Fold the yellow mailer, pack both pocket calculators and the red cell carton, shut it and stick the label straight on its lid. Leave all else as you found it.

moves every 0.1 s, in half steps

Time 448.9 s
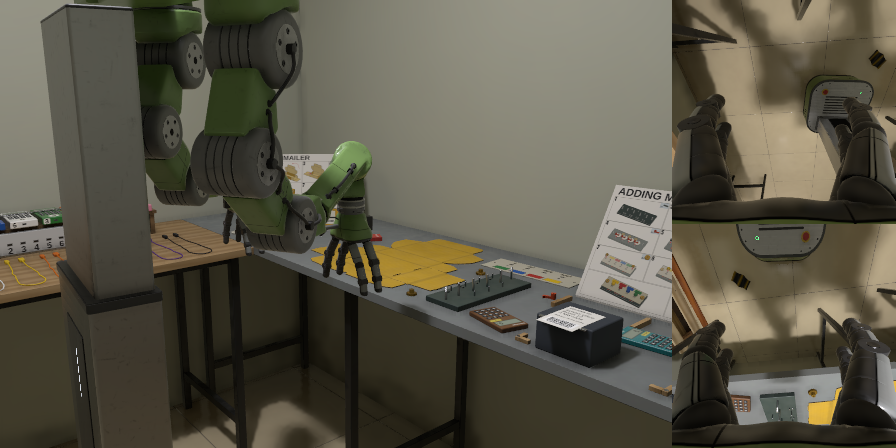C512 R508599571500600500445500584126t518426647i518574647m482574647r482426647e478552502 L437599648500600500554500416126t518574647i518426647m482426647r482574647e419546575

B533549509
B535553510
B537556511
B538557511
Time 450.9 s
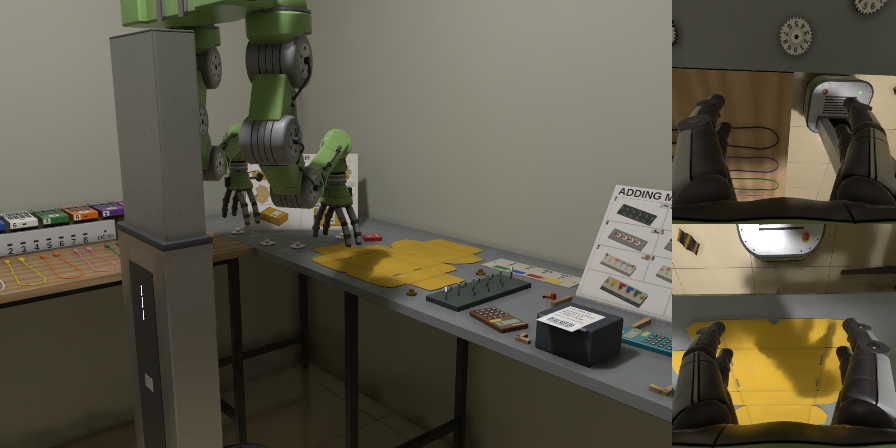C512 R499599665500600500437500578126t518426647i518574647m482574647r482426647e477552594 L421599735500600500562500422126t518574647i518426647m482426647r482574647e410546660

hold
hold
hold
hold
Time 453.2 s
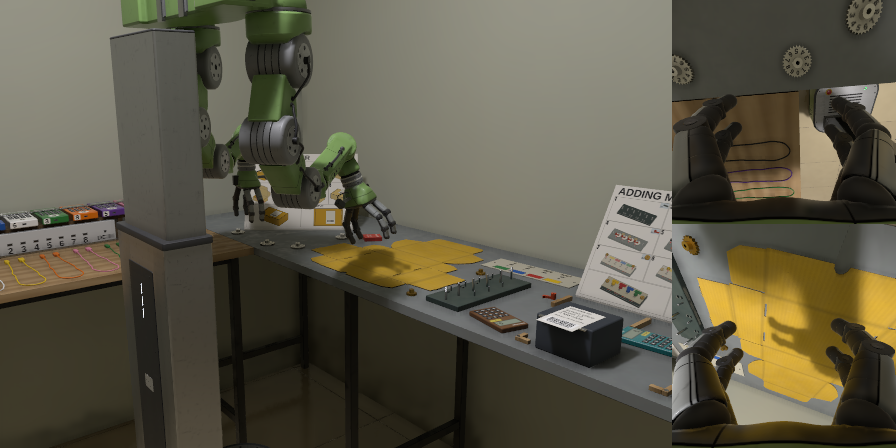C512 R524598664534594498427528563106t518439647i518560647m482560647r482440647e477553594 L427599744501600499553499415106t518561647i518439647m482439647r482560647e412546669

R642446485477460431500t500505500i500489500m500489500r500511500 L540494531503526496500t500495500i500511500m500511500r500489500
R630432485470460432500t500506500i500488500m500488500r500512500 L543494523501530496500t500495500i500511500m500511500r500489500
R618422487464462433500t500507500i500489497m500489497r500511497 L546492518501534496500t500493500i500511498m500511498r500489497
R601414492460464435500t500508500i500489492m500489492r500511492 L546494503503534496500t500492500i500511493m500511493r500489493
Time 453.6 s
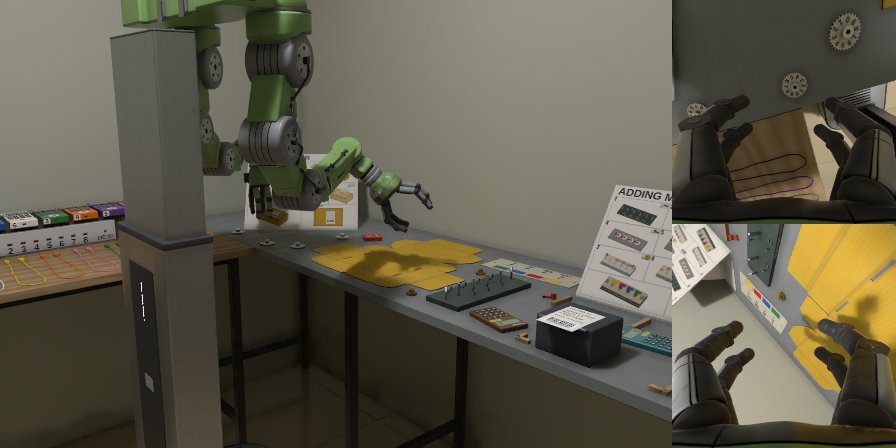C512 R557582662578562498440575527080t518448647i518544645m482544645r482456645e478554593 L437598750503600499529499404081t518552647i518456646m482456646r482544645e415545676

R588408496456466436500t500508500i500487486m500487486r500513486 L544494493503536496500t500491500i500512487m500512487r500488487
R573402500453468440500t500509497i500489487m500489487r500511487 L541494482501538494500t500491497i500512486m500512486r500489487
R560402504449470441500t500509493i500496493m500496493r500504493 L542494476501540494500t500491493i500504493m500504493r500496493
R545404509446474443500t500509490i500498497m500498497r500502497 L544494479501540496500t500492490i500503496m500503496r500497496
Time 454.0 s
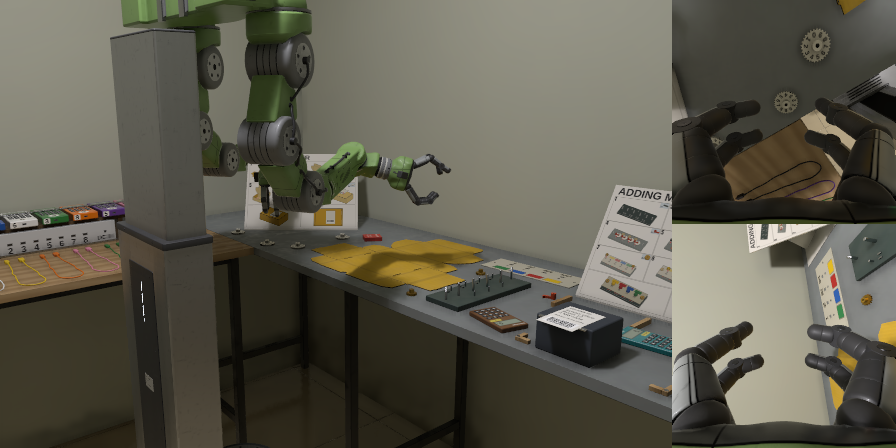C512 R572560664597524504477596486056t518460642i518532632m482532632r482468632e479555593 L447597747506600499500499400056t518540642i518468632m482468632r482532632e417546675

R532406513444478442500t500511487 L545494485501540496500t500489487
R521408520442480444500t500511496i500493497m500493497r500507497 L545494487501540496500t500489495i500507497m500507497r500493497
R512414526440482446500t500498502i500499500m500499500r500501500e500500498 L541494484501540496500t500502502i500501500m500501500r500499500e511508506
R501422533438484447500t500498498e502498498 L540492480501540494500t500502499i500499500m500499500r500501500
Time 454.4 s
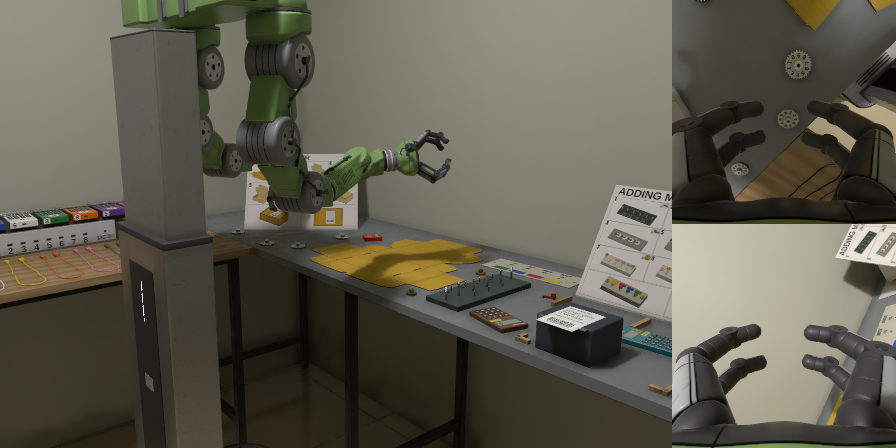C512 R577541670598488515519582446045t518467636i518528630m482528630r482472630e479555592 L457596744508600498470500404046t518533636i518472630m482472630r482528630e419546676

R492432535438488447500t500502497i500496499m500496499r500504499 L538494478499540494500t500499495i500499500m500499500r500502500
R486440538437490449500t500510496i500487495m500487495r500513495 L536492477501540496500t500493497i500509497m500509497r500491497
R483450544435492451500t500501498i500501500m500501500r500499500 L538494480501542496500t500501500i500499500m500499500r500501500
R480460545433494451500t500498498i500507502m500507502r500493502 L539494484501542496500t500501499r500503501
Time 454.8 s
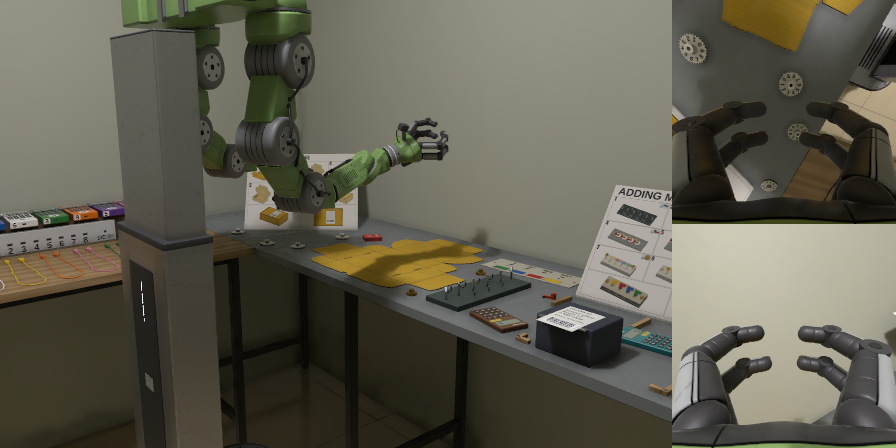C512 R574529678589466531544544422033t518473632i518522628m482522628r482478628e480555592 L464595741510599496446502416039t518529633i518475629m482475629r482525629e422547676

R478472547433494453500 L539494486501540496500
R478482549432496455500 L539494486501540494500
R480490547432500455500 L538494488501540494500
R483500544432502455500 L540494490501540494500
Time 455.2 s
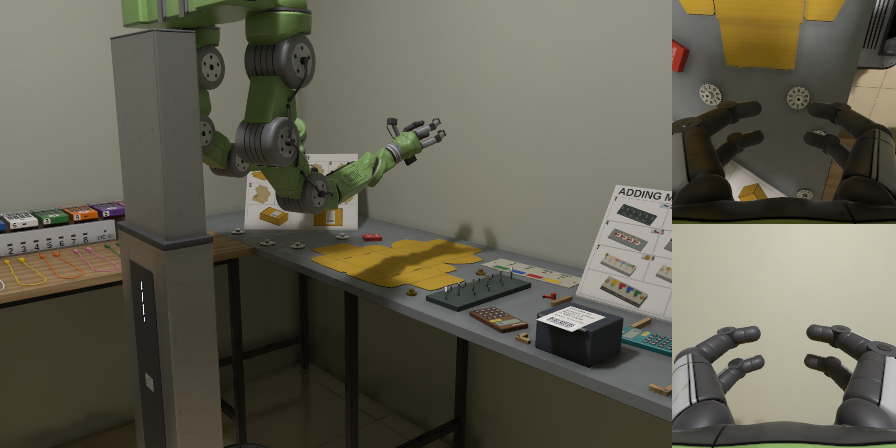C512 R569525690575458552551485415045t518470630i518530630m482530630r482470630e481555592 L473594738511599493423504436045t518531631i518470630m482470630r482530630e425546678

R487510542432502457500 L542494491501542494500
R496520538430504458500 L544492493503542494500
R501526533430506458500 L543492495503540492500
R508530526429508460500 L545494497503540492500
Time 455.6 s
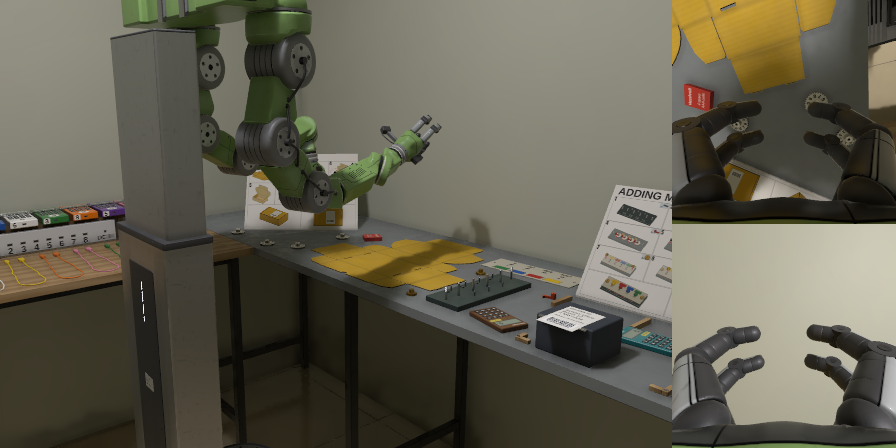C512 R568531700563468571530426440045t518470630i518531630m482531630r482469630e482555593 L484593737513599491406509467045t518531631i518470630m482470630r482530630e430545682

R515534519429508462500 L545494497503540492500
R523540508427508466500 L545492497503540492500
R531542497426510470500 L545492497503540492500
R537542484425510474500 L545494497503540492500
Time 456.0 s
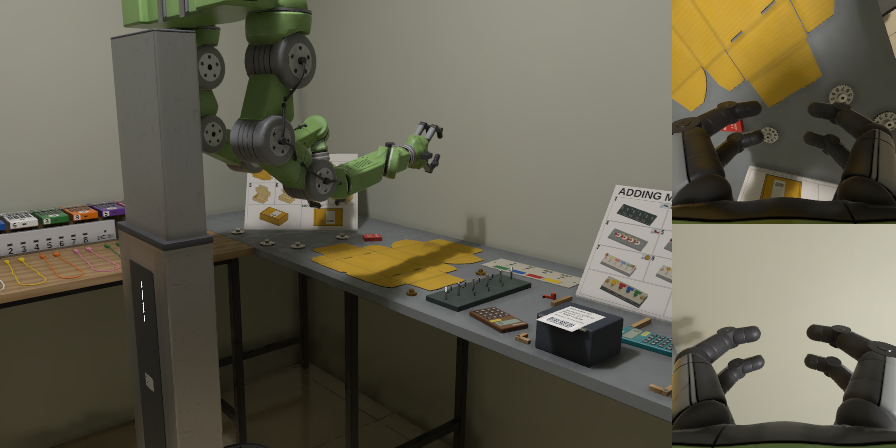C512 R572539702562488577506402480045t518470630i518531630m482531630r482469630e484548593 L493592737515598489401514493045t518531631i518470630m482470630r482530630e435544685

R541544472422508479500 L545494499503540492500
R539548460419504485500 L547492497501540492500
R534552451418500493500 L547492497501540492500
R523558447419490501500 L545494499503540492500
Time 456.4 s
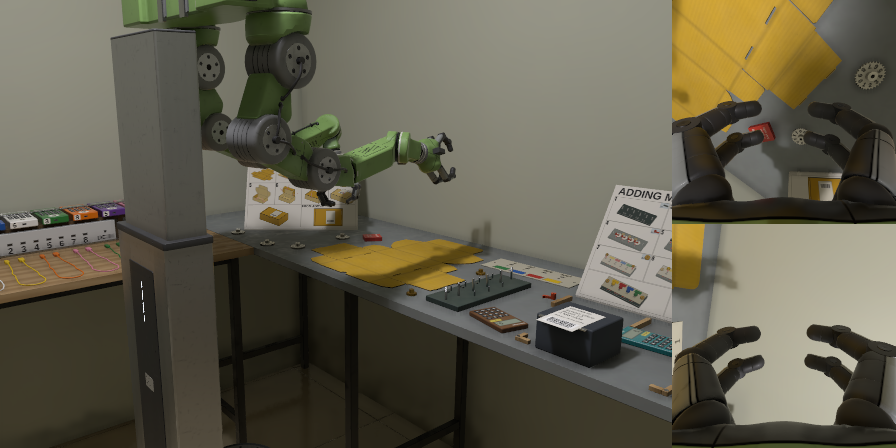C512 R581551694565524572492408538045t518470630i518531630m482531630r482469630e487542593 L503591737516598485405519523045t518531631i518470630m482470630r482530630e442541690

R510566449421480510500e527440510 L545494499504538490500e518496511
R499578453424470516500 L545492499504538490500e536494518
R493584458429462523500 L545492499503540492500e537484520
R494590465435456526500 L545494499503538494500
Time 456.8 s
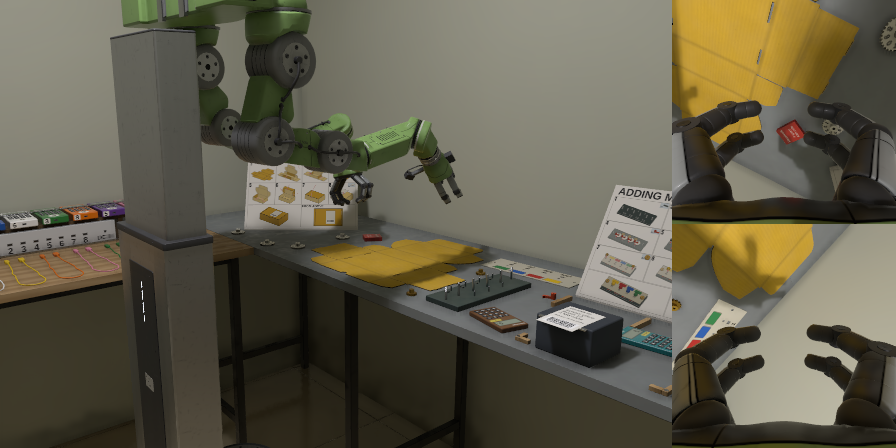C512 R582571683544570556483445582045t518470630i518531630m482531630r482469630e494533597 L514590738516597482419524554045t518531631i518470630m482470630r482530630e449539694

R497586467441450529500 L545494499503536492500
R500578464446446534500 L537496498503532492500
R498560459452444535500 L531498497503528494500
R497536457460444534500 L523498498503522496500
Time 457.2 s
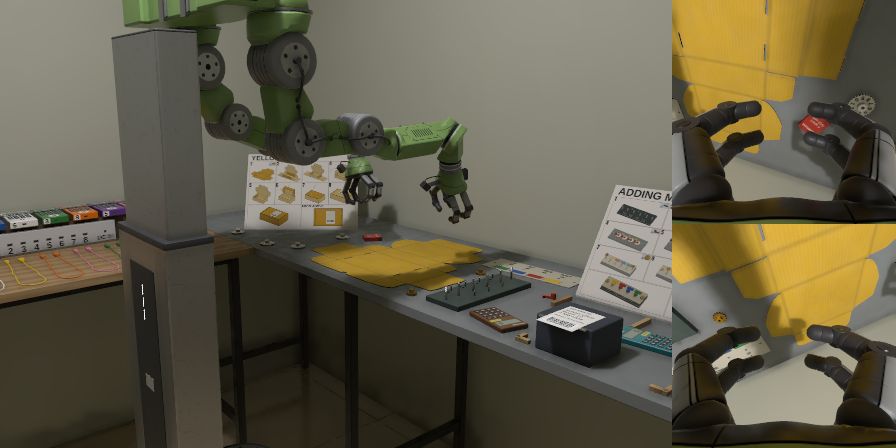C512 R581588675506594534457471586045t518470630i518531630m482531630r482469630e512524607 L523590738516597480435525571045t518531631i518470630m482470630r482530630e455534697

R495518457471448532500 L514500498503516496500
R496512465482462523500 L509506497
R496514477490478515500 L501512496500504498500
R496510489495490507500 L498508498
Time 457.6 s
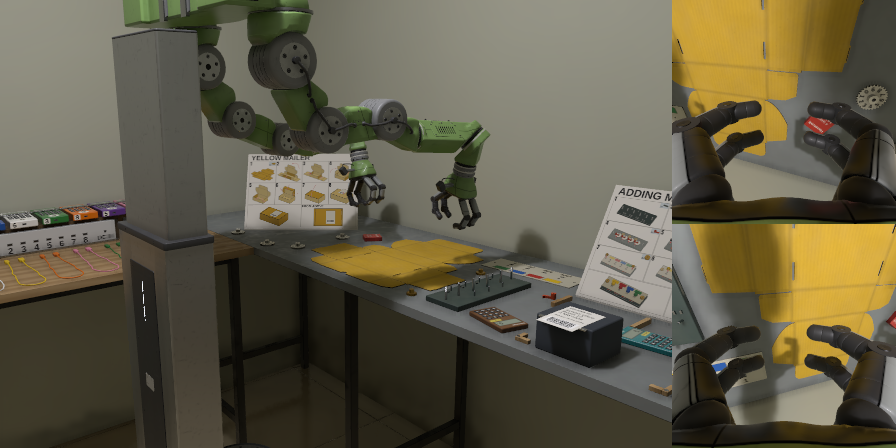C512 R580592668484596521441474576045t518470630i518531630m482531630r482469630e525516613 L525592738516597480440526576045t518531631i518470630m482470630r482530630e457533698

hold
hold
hold
hold
L496498497
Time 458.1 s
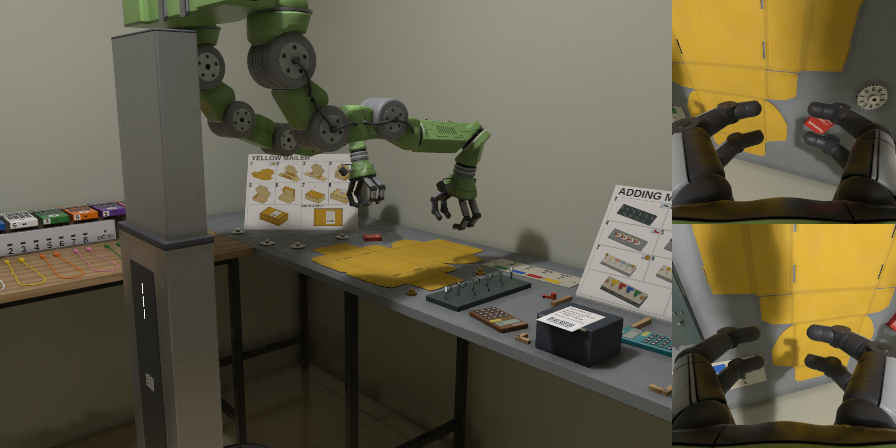C512 R580592668484597521440474576045t518470630i518531630m482531630r482469630e526515613 L525592738516597480440526575045t518531631i518470630m482470630r482530630e457533698

R496498497 L494496497
hold
hold
L498498498
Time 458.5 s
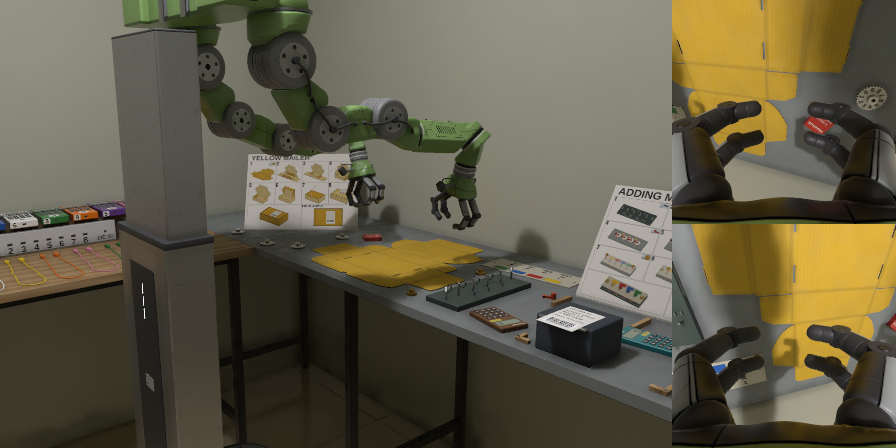C512 R580592668484597521440474576045t518470630i518531630m482531630r482469630e526515613 L524592738516597480440526575045t518531631i518470630m482470630r482530630e457534698

R498498498
hold
R498508498e505508505 L498508498e504506503
R496522497e503524505 L496522497e504522503
R496538497e503538505 L496538497e504534503
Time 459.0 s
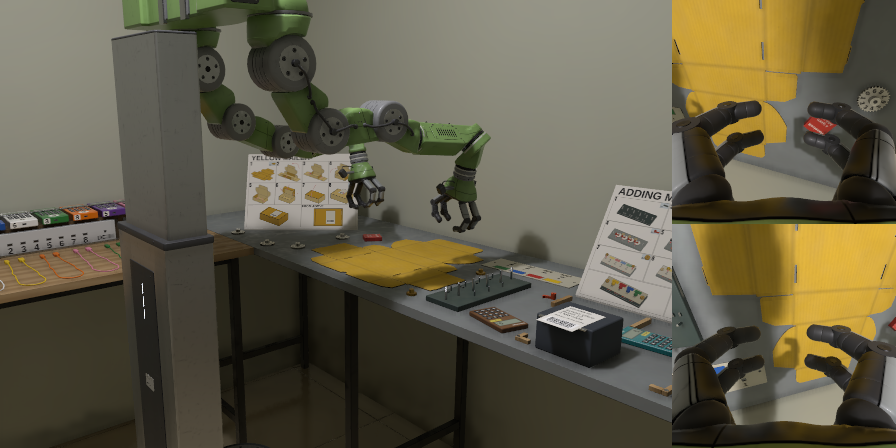C512 R580594668484597521440474576045t518470630i518531630m482531630r482469630e526518613 L524594738516597480440526575045t518531631i518470630m482470630r482530630e457536698

R498548500e505544505 L498548498e504538503
R498550500e505544505 L498550498e504540503
R498542500e503542505 L498544500e504540503
R496538497e504542503 L498538500e504540503
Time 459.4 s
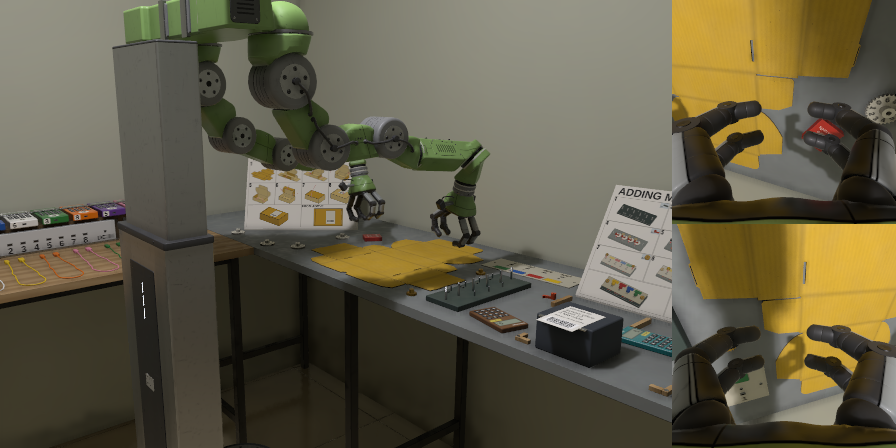C512 R580605668484597521440474576045t518470630i518531630m482531630r482469630e526527613 L525605738516597480440526575045t518531631i518470630m482470630r482530630e457545698

R496538497e504542503 L496536497e504540503
R496532497e504538503 L496532497e504538503
R498518498e504526503 L498518498e506526503
hold
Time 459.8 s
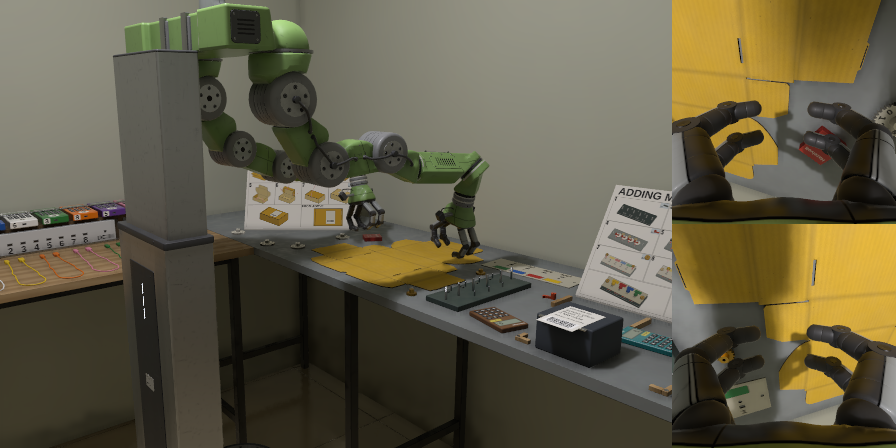C512 R580612668484597521440474576045t518470630i518531630m482531630r482469630e526535613 L524612738516597480440526575045t518531631i518470630m482470630r482530630e457554698

hold
hold
hold
R496502499
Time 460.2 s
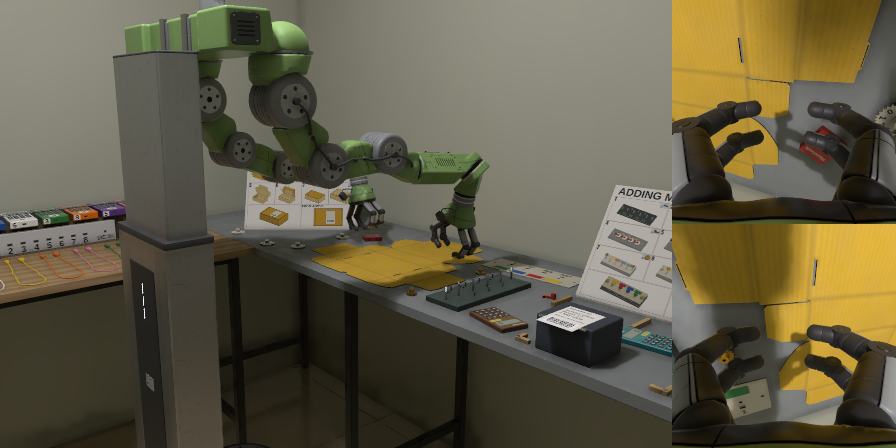C512 R580612668484597521440474576045t518470630i518531630m482531630r482469630e526535613 L525612738516597480440526575045t518531631i518470630m482470630r482530630e457554698

R494520499e501520504 L498504498e504496503
R492540499e500536502 L499506496500502500500e502496502
R492546497 L497508495e504500503
R494540497 L499506496
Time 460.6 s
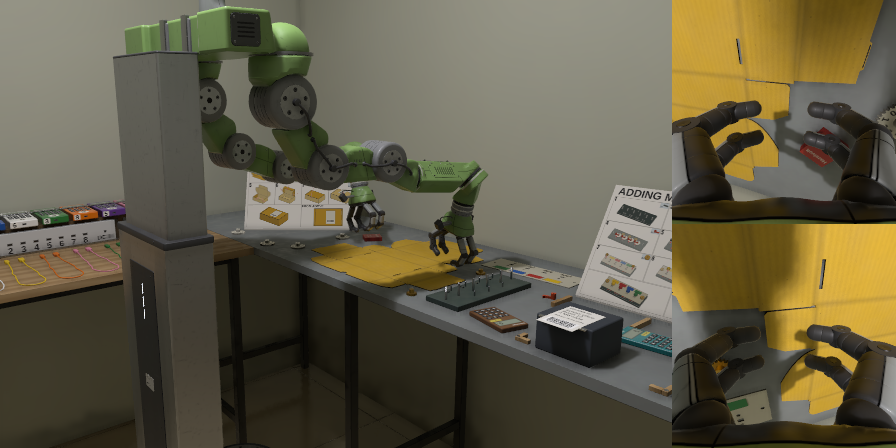C512 R579619668484597520440474576045t518470630i518531630m482531630r482469630e526541613 L525613737516597480440526576045t518531631i518470630m482470630r482530630e457554698

R494530501498502498500 L499504496
R491522503
R491514505500500500500
R491506507
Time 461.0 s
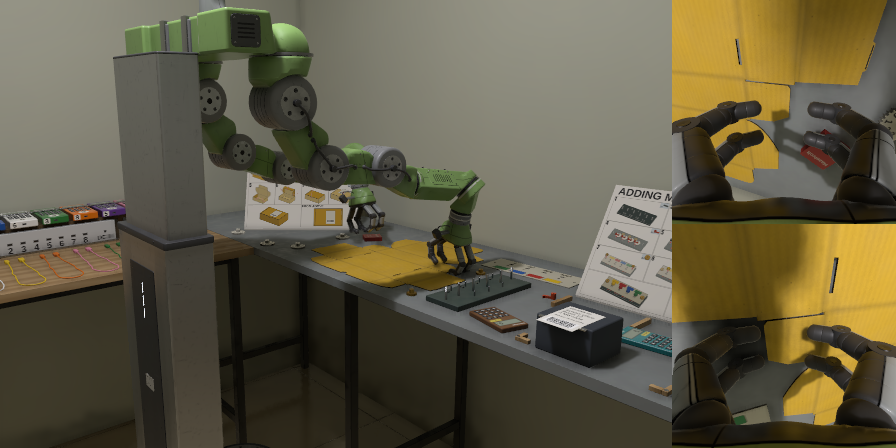C512 R578624669484597520441475576045t518470630i518531630m482531630r482470630e526543614 L525614737516597480440526576045t518531631i518470630m482470630r482530630e457554698

R488502512
R485502516
R483502518
R483502516t500500501r500500501
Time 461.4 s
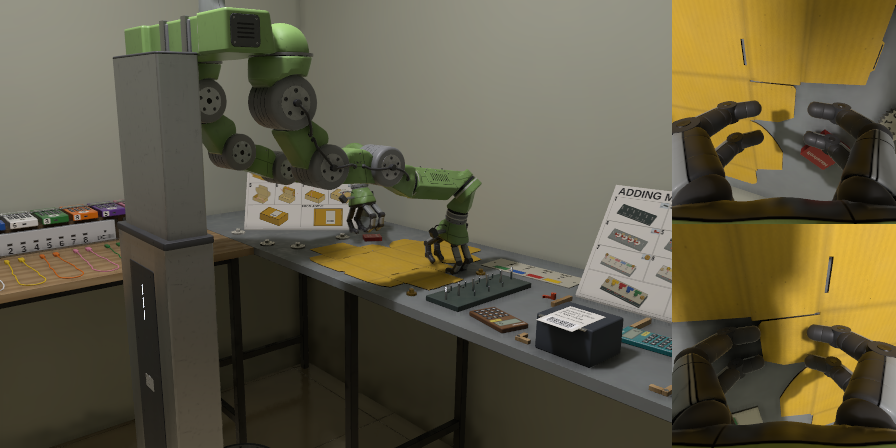C512 R576624671484597520441475576045t518469630i518531630m482531630r482470630e525543616 L525614737516597480440526576045t518531631i518470630m482470630r482530630e457554698

R489502508
hold
R497498495
R502490490
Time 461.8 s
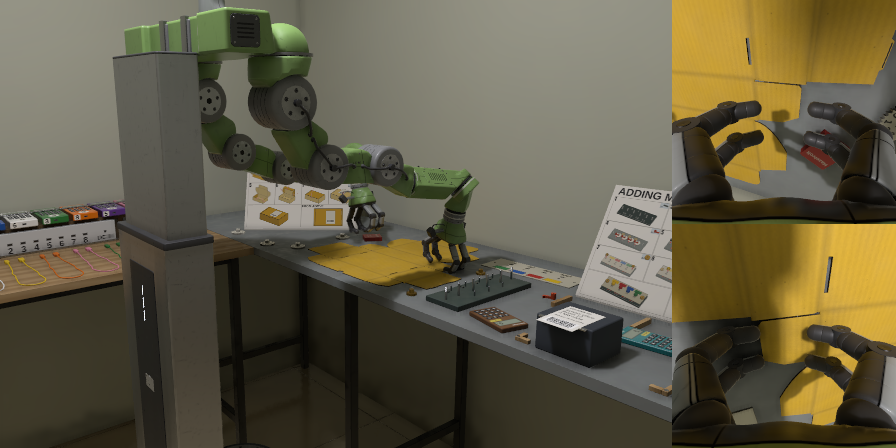C512 R575624673484597520441475576045t518469631i518531630m482531630r482470631e524543616 L525614737516597480440526576045t518531631i518470630m482470630r482530630e457554698

R504474488
R506458491
R504452490500498500500
R503456492
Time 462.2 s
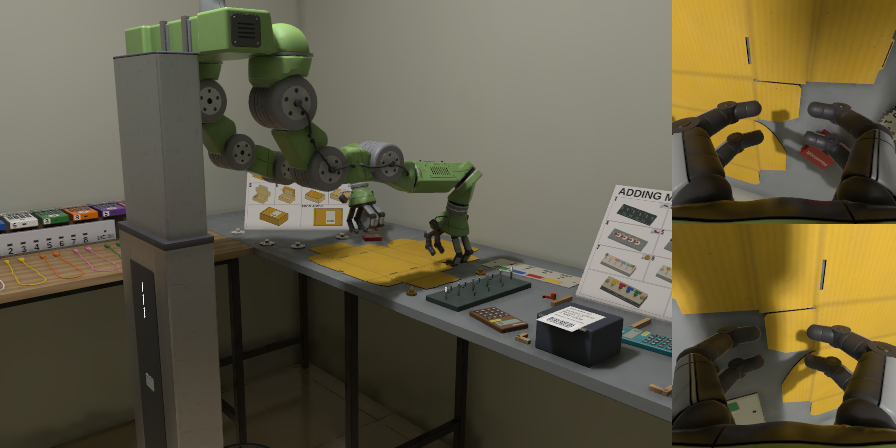C512 R577617671484597520440475576045t518469631i518531630m482531630r482469631e524540615 L525614737516597480440526576045t518531631i518470630m482470630r482530630e457554698

R501474496
hold
hold
hold
